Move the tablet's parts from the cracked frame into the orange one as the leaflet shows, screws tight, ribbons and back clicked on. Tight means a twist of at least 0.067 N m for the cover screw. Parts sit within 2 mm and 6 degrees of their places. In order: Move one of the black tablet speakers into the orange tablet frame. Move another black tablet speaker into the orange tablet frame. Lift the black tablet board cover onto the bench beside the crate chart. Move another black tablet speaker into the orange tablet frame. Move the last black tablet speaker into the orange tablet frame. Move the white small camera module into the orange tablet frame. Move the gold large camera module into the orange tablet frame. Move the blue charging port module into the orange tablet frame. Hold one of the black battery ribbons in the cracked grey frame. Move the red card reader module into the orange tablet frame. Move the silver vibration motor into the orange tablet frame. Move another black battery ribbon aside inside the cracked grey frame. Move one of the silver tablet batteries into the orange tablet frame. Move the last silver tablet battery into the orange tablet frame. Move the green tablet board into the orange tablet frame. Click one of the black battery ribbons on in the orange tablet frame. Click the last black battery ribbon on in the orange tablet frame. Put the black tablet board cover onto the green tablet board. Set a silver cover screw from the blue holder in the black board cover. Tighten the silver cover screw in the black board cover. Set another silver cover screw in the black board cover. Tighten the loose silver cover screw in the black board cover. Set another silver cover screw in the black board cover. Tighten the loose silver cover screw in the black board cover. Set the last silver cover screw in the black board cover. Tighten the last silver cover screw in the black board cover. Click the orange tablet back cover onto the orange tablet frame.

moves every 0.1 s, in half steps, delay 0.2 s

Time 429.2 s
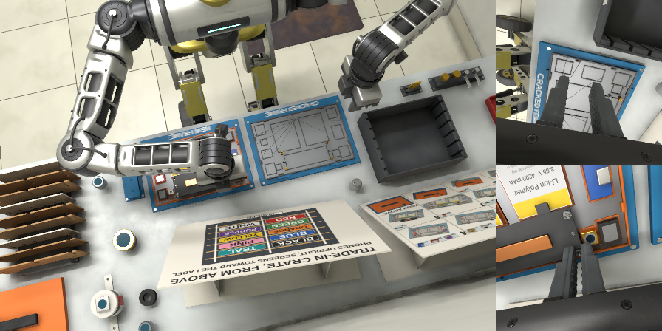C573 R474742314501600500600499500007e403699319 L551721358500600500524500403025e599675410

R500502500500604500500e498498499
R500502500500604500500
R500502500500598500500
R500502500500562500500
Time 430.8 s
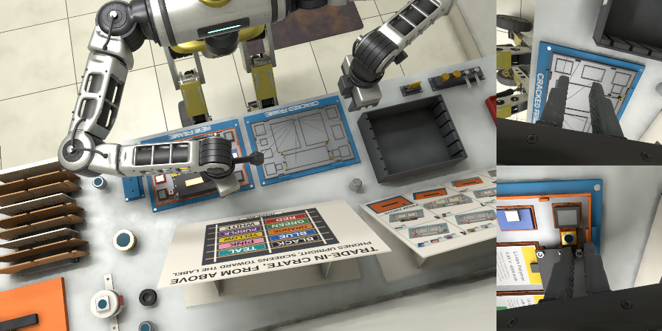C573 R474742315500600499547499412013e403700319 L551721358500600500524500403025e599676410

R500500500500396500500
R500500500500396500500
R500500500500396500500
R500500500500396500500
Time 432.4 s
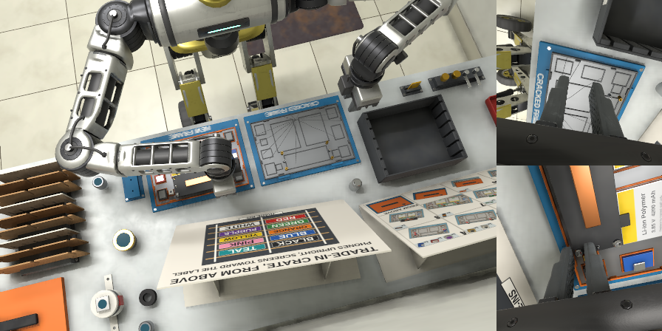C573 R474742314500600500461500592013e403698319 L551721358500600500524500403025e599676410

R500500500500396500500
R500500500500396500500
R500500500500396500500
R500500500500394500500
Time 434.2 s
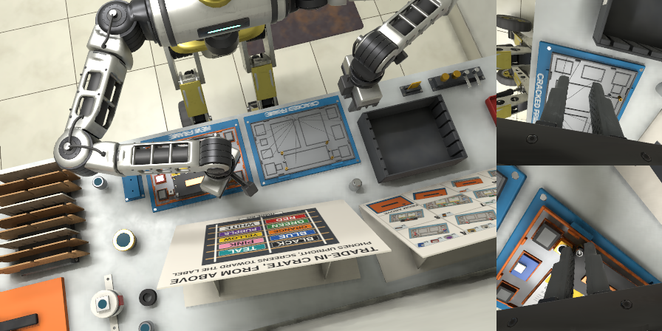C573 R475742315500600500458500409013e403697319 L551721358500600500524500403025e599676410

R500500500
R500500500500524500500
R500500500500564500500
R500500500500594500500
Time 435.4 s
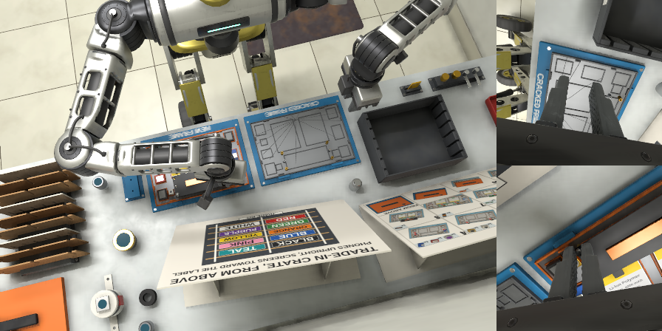C573 R475742314500600500409500541008e403697319 L551721358500600500524500403025e599675410

R498502499500604500500e500498500
R498502499500604500500
R498502499500604500500
R498502499502606501500
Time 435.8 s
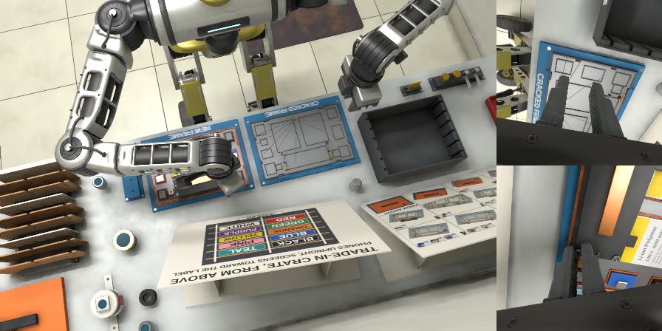C573 R475742314500600500455500589008e403697319 L551721358500600500524500403025e599675410

R498502499502606501500
R498502499500604500500
R498500499499604502500
R498500499499604502500
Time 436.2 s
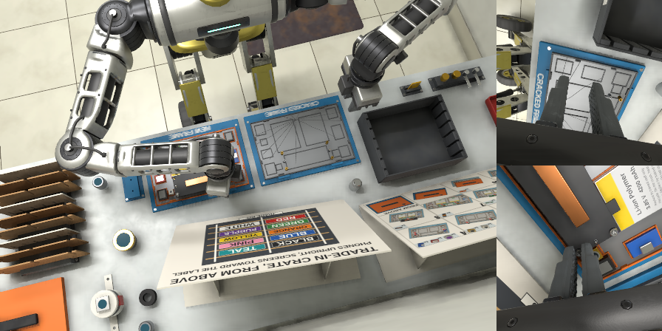C573 R475742314501600501530499595008e403698319 L551721358500600500524500403025e599675410

R498502499500604500500
R498502499500606500500e498498499
R498502499500606500500
R498502499502604501500
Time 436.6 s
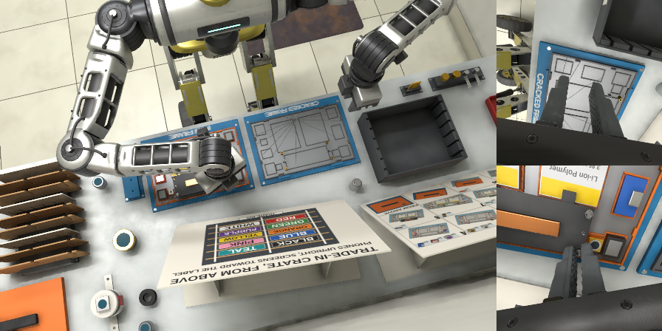C573 R474742314501600500588499547008e403699319 L551721358500600500524500403025e599676410

R500502500502604501500
R500502500499604502500
R500502500499604502500
R500502500500604500500
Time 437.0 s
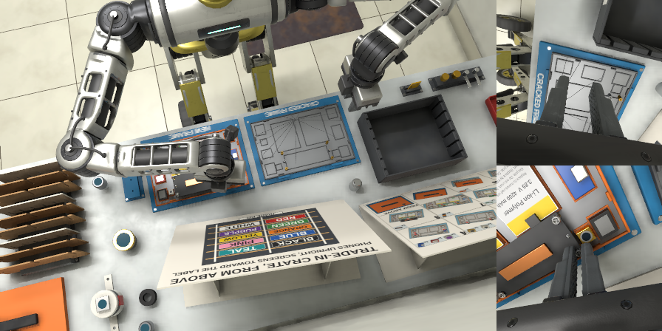C573 R474742314501600500596499472008e403699319 L551721358500600500524500403025e599676410

R500502500500606500500
R500502500500582500500
R500502500500540500500
hold
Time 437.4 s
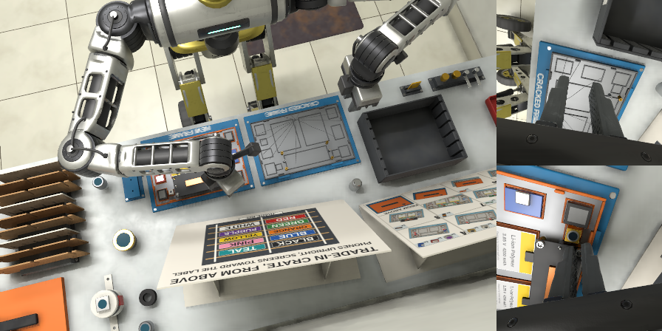C573 R475742314500600500546500411008e404700319 L551721358500600500524500403025e599676410

hold
R500502500500500500514
R500502500500500500506
R499502502502492501500
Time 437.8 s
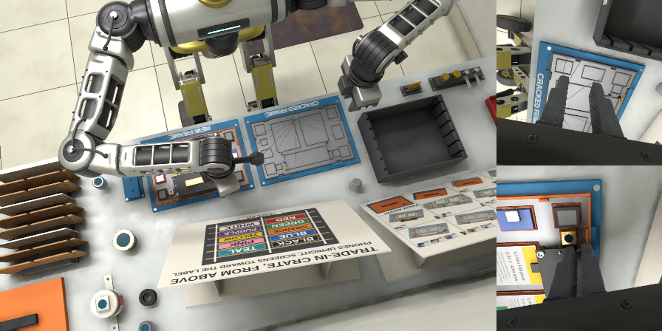C573 R475742314500600499541500409010e404700319 L551721358500600500524500403025e599676410

R499502502500456500500
R500498500500418500500
R500498500500398500500
R500500500500394500500
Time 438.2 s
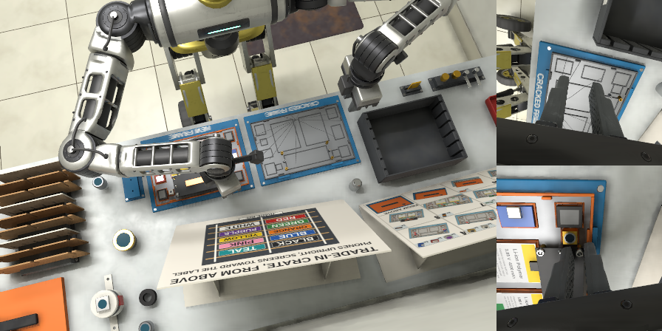C573 R474742315500600500560500420014e404700319 L551721358500600500524500403025e599676410

R500500500500396500500
R500500500500396500500
R500500500500396500500
R500500500500396500500
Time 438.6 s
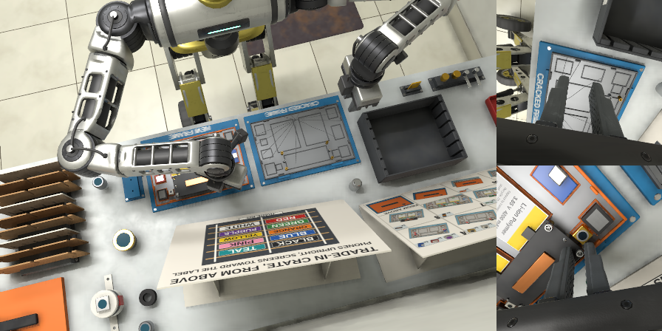C573 R474742315500600500599500484014e403699319 L551721358500600500524500403025e599676410

R502500501500396500500
R502500501500396500500
R500500500500394500500
R500500500500394500500
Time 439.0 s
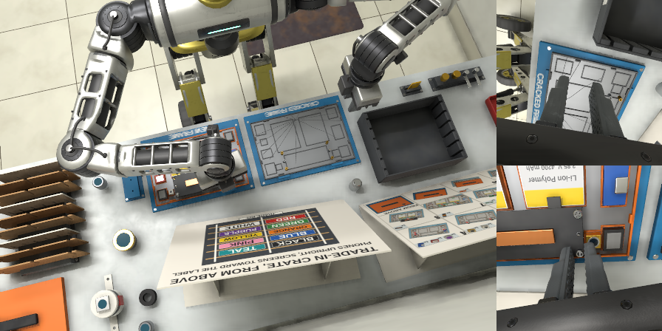C573 R474742315500600500582500558014e403699319 L551721358500600500524500403025e599676410

R500500500500396500500
R500500500500396500500e500490500
R500500500502396501500
R500500500500396500500
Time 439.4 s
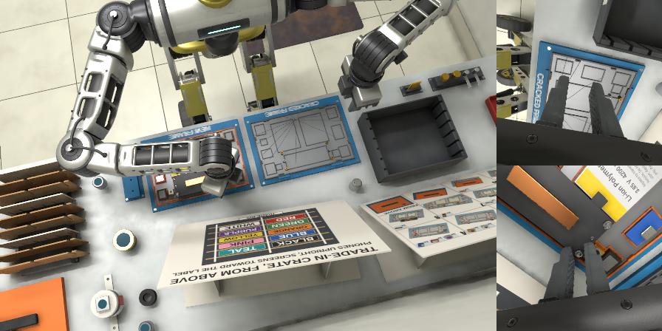C573 R475742315500600500518500598014e403698319 L551721358500600500524500403025e599676410

R500500500500396500500
R500498500500396500500
R501500498500396500500
R501500498500396500500
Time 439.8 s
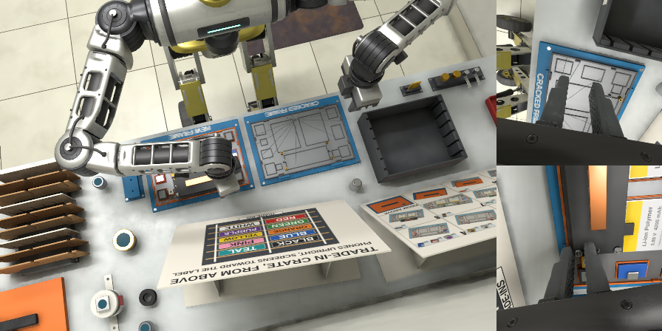C573 R474742315500600500444500583014e403697319 L551721358500600500524500403025e599676410

R498500499500396500500
R500500500500394500500
R500500500500394500500
R500500500500396500500
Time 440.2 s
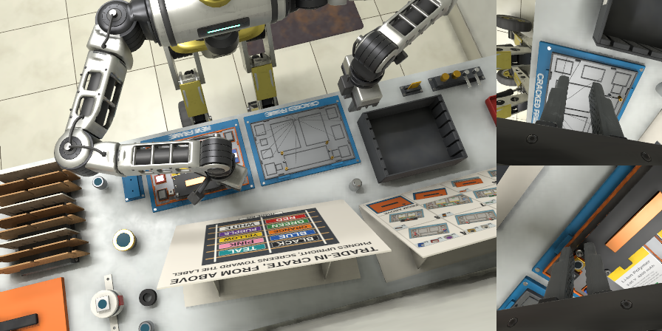C573 R474742314500600500402500520014e403696319 L551721358500600500524500403025e599676410

R499500502500396500500
R500500500500396500500
R500500500500396500500
R500500500499402502500
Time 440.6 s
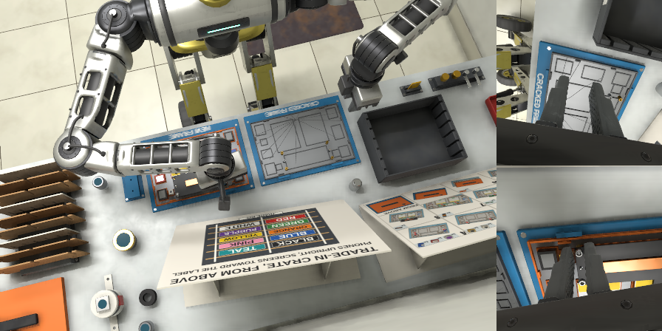C573 R475742314500600500421500438014e403696319 L551721358500600500524500403025e599676410

R500500500499438502500
R500500500500478500500
hold
R500500500500500500500
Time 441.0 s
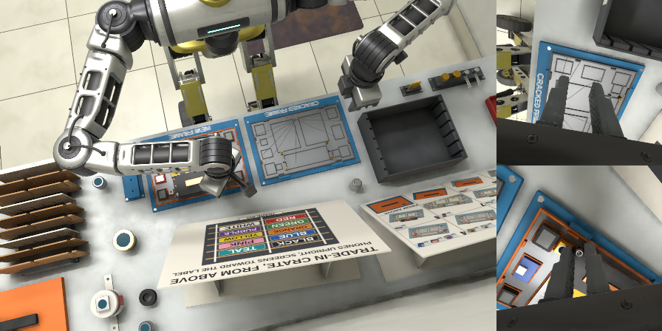C573 R475742314500600499458499409014e403696319 L551721358500600500524500403025e599676410

R500500500
hold
R500500500500500500487
hold
hold
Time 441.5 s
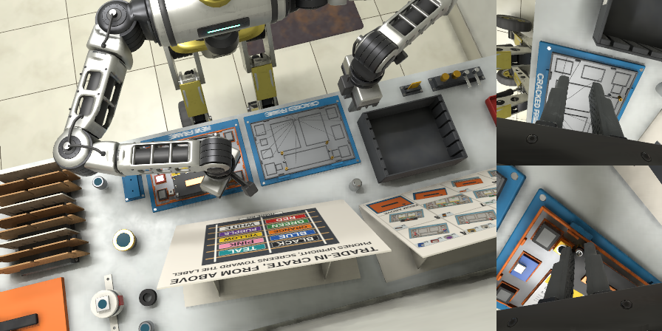C573 R475742314500600500458500409012e403696319 L551721358500600500524500403025e599676410

hold
R500500500500508500500
R500500500500544500500
R500500500500582500500
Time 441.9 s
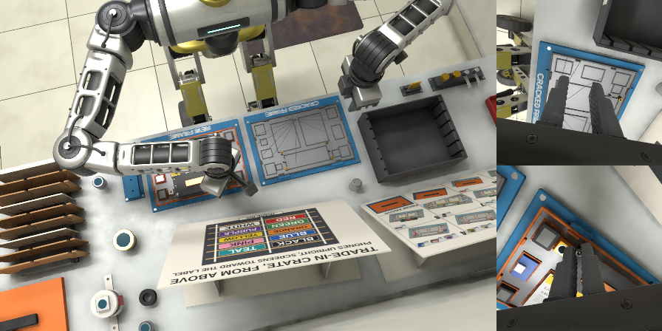C573 R475742314500600500456500410008e403696319 L551721358500600500524500403025e599676410

R500500500500600500500
R500500500500604500500
R500500500500604500500
R500500500500604500500
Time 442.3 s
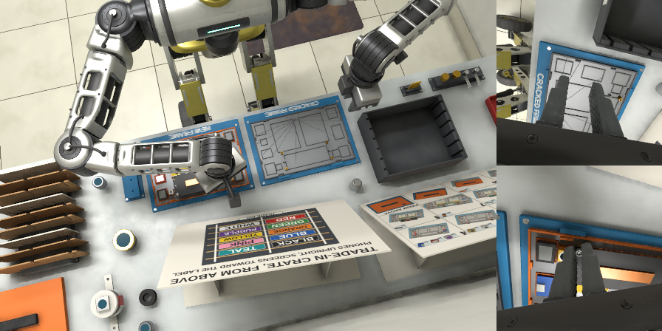C573 R475742314500600500410500457007e403697319 L551721358500600500524500403025e599676410

R500500500500604500500e500498500
R500500500500604500500
R500500500500604500500
R500500500500606500500
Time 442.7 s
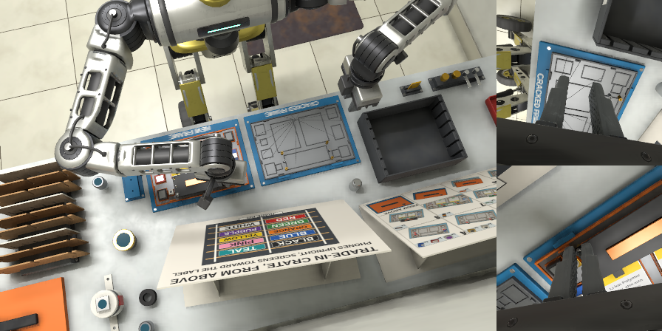C573 R475742314499600500405499532007e403697319 L551721358500600500524500403025e599675410

R500500500500606500500
R498500499500604500500
R498500499500604500500
R498500499500604500500
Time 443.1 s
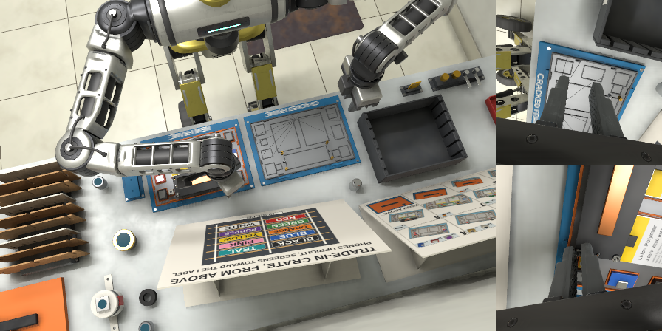C573 R475742314500600501455499589007e403698319 L551721358500600500524500403025e599675410

R498500499500604500500e500496500
R498500499500604500500
R498500499499604502500
R498500499499606502500
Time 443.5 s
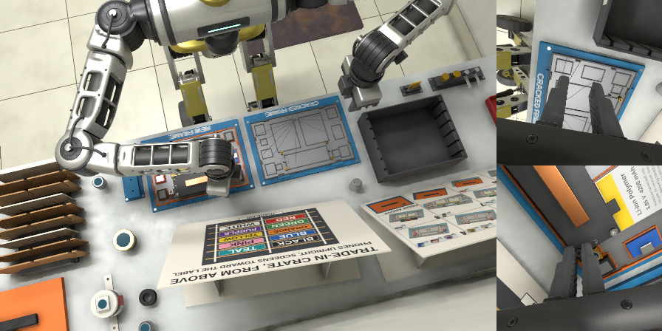C573 R475742314501600501530499595007e403698319 L551721358500600500524500403025e599675410

R500500500500606500500
R500500500500604500500
R500500500500604500500
R500500500500604500500
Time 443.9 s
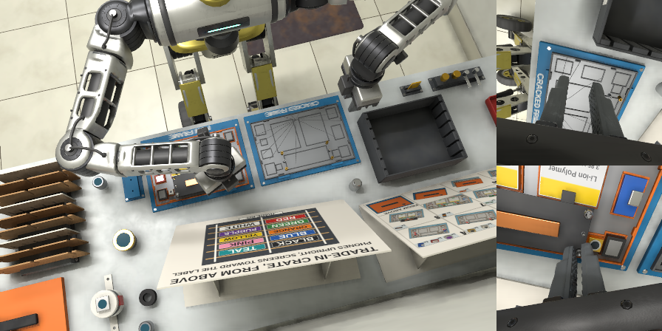C573 R474742314501600500592499538007e403699319 L551721358500600500524500403025e599675410

R500500500500604500500
R500500500500604500500
R498500499500604500500
R498500499500604500500
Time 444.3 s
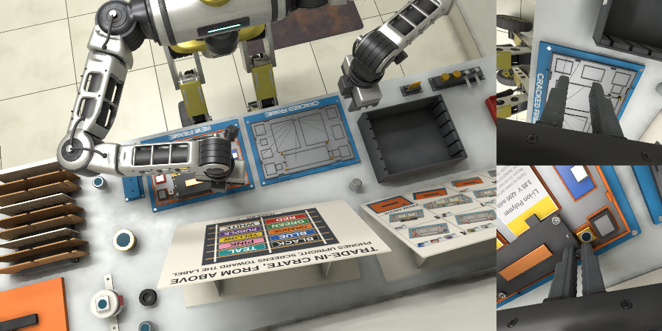C573 R474742314501600500596499472007e403700319 L551721358500600500524500403025e599675410

R500500500500606500500e503498499
R500500500502598501500
R500500500502562501500
hold
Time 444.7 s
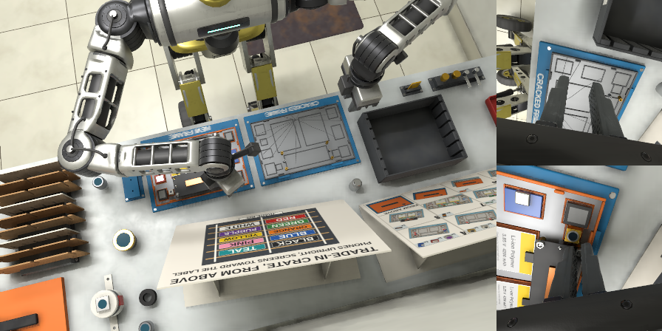C573 R475742314500600500551500414007e403700319 L551721358500600500524500403025e599676410

R500500500500504500500
hold
hold
R500500500500500500514
R500500500500500500506
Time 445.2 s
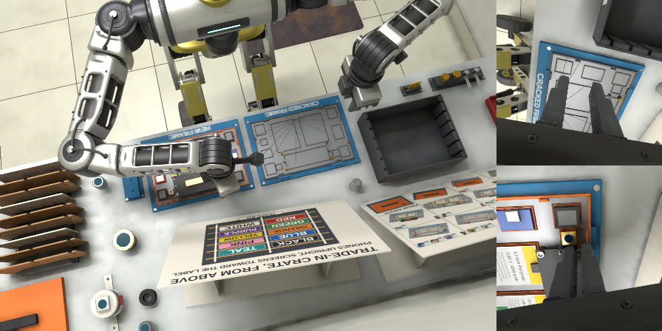C573 R475742315500600500541500409007e404700319 L551721358500600500524500403025e599676410

hold
hold
R500500500500492500500
R500500500500456500500
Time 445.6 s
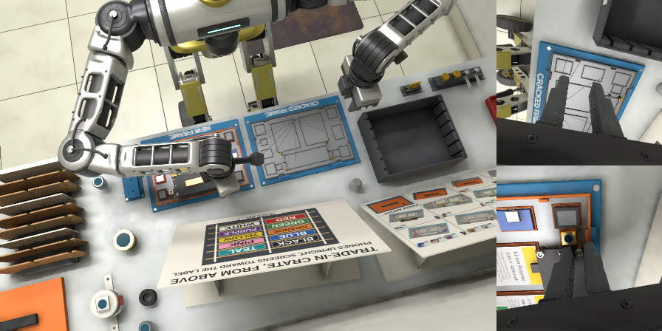C573 R475742315500600500541500409013e404700319 L551721358500600500524500403025e599676410

R498500499500418500500
R498500499500400500500
R500500500500396500500
R500500500500396500500
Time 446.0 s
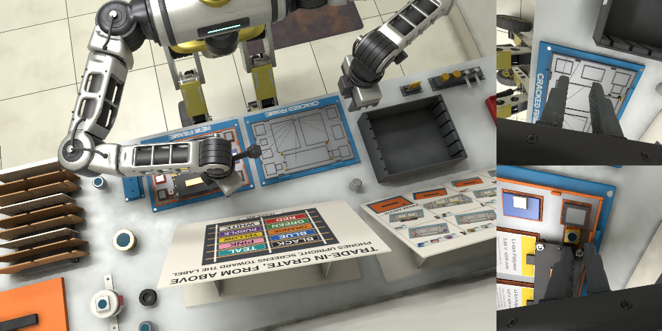C573 R474742314500600500574500433013e403700319 L551721358500600500524500403025e599676410

R500500500500396500500
R500500500500396500500
R500500500500396500500
R500500500500394500500
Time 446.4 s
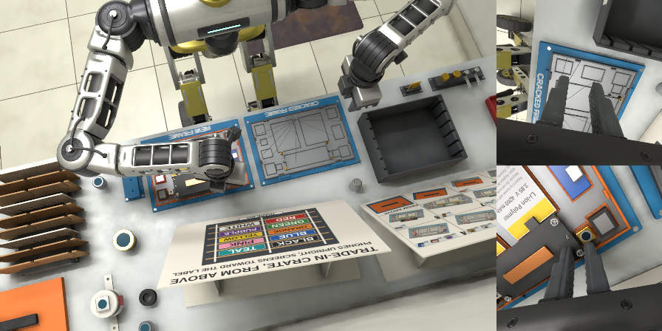C573 R474742314500600500599500513013e403699319 L551721358500600500524500403025e599676410

R500500500501394498500
R502500501501396498500
R502500501500396500500
R502500501500396500500
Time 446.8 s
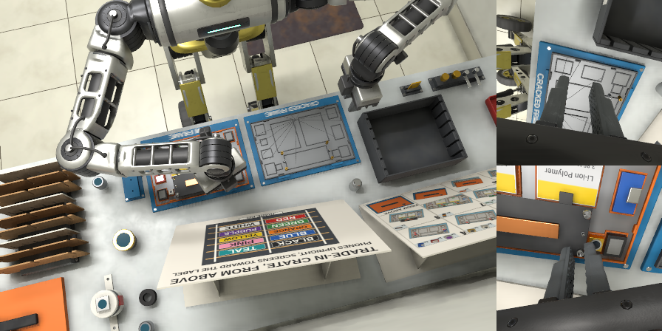C573 R474742314500600501562499579013e403698319 L551721358500600500524500403025e599676410

R500500500500396500500
R500500500500396500500
R500500500500396500500
R500500500500396500500
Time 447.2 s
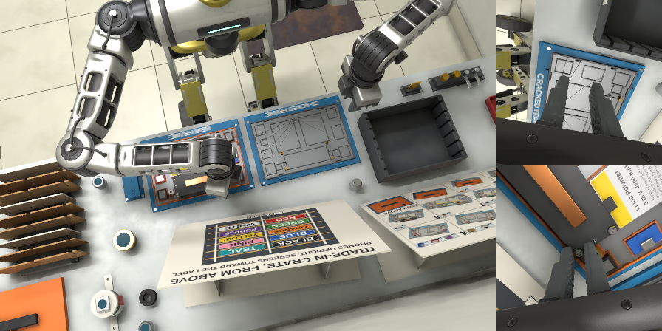C573 R474742314500600500499500600013e403698319 L551721358500600500524500403025e599676410

R500500500500396500500
R500500500500396500500
R500500500500394500500
R500500500500394500500
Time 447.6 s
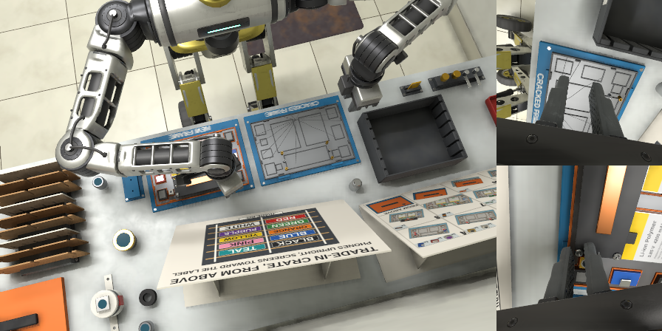C573 R475742314500600500430500571013e403697319 L551721358500600500524500403025e599676410

R500500500500396500500
R500500500500396500500
R500500500500396500500
R500500500500396500500
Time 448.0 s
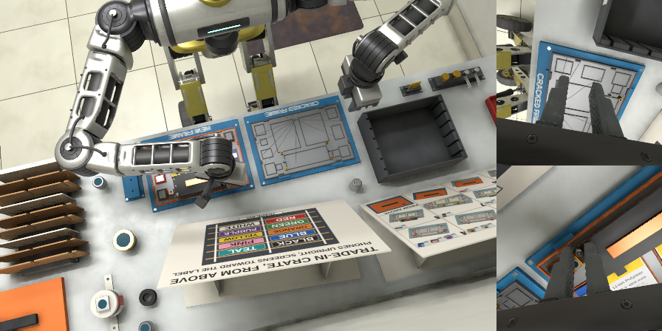C573 R475742314500600500400500501013e403697319 L551721358500600500524500403025e599676410

R500498500500396500500
R500498500500396500500
R500500500500402500500
R500500500500438500500
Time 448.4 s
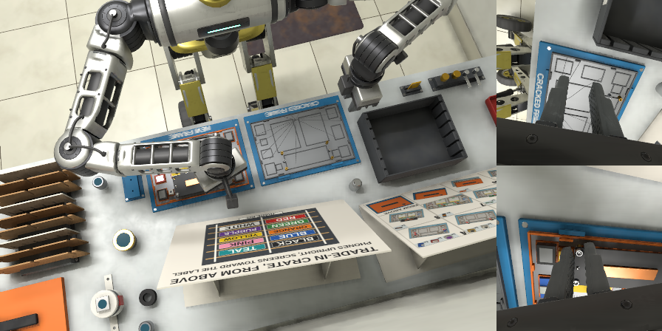C573 R475742315500600500428500431013e403696319 L551721358500600500524500403025e599676410

hold
hold
R500500500500500500500
hold
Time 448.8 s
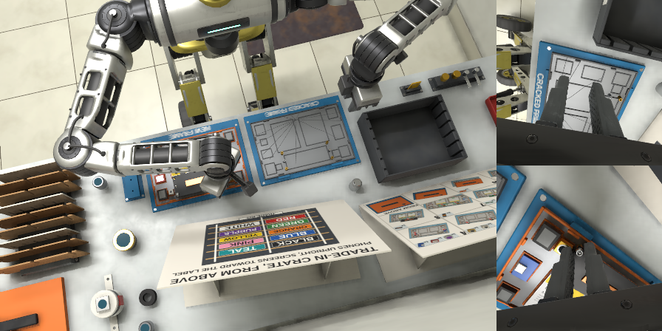C573 R475742315500600500458500409013e403696319 L551721358500600500524500403025e599676410

hold
R500500500500500500487
hold
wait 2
R500500500500524500500
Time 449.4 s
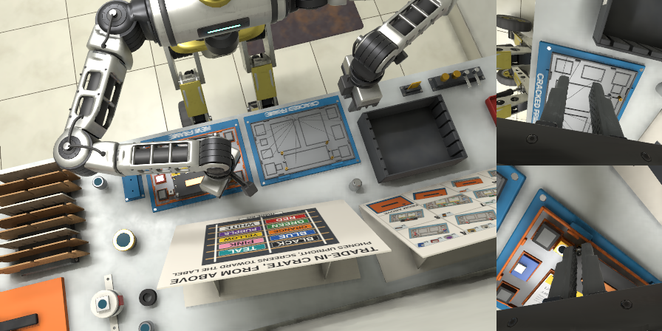C573 R475742314500600500458500409008e403696319 L551721358500600500524500403025e599676410

R500502500500564500500e500494500
R500502500502594501500
R500502500502602501500
R500502500500604500500
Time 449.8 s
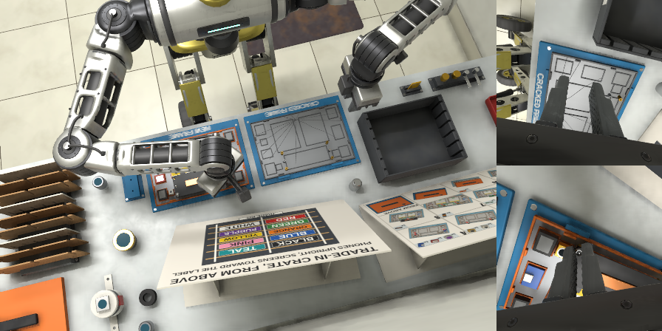C573 R475742314500600500425500433008e403695319 L551721358500600500524500403025e599675410

R500502500500604500500
R500502500500604500500
R500502500500604500500
R500502500500604500500
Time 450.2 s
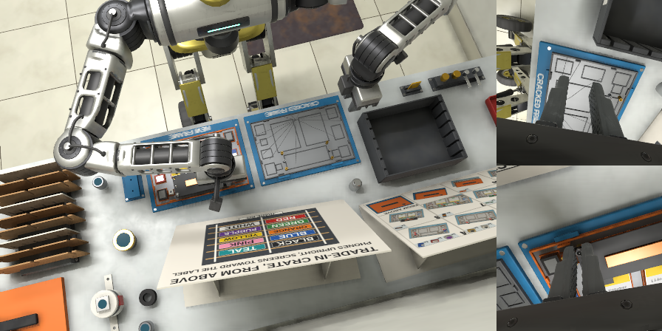C573 R475742314500600500400500504008e403696319 L551721358500600500524500403025e599675410

R500502500500606500500
R500502500500606500500
R498502499500604500500
R500502500500604500500
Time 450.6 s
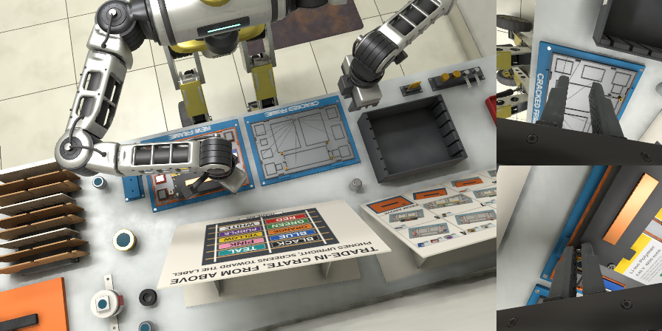C573 R475742314500600500432500573008e403697319 L551721358500600500524500403025e599675410

R500502500500604500500
R500502500500604500500e498496499
R500502500500604500500
R500502500500604500500
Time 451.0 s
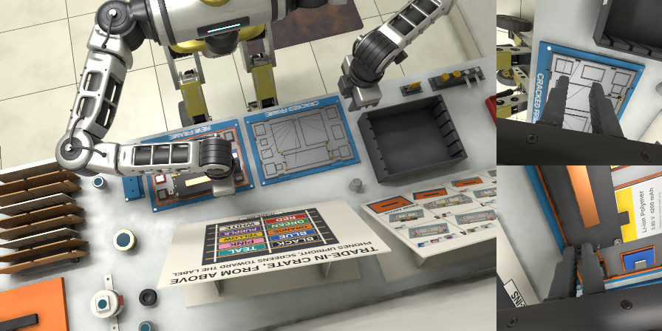C573 R474742314500600500502500600008e403697319 L551721358500600500524500403025e599676410

R500502500500604500500
R500502500500604500500
R500502500500604500500
R500502500500604500500
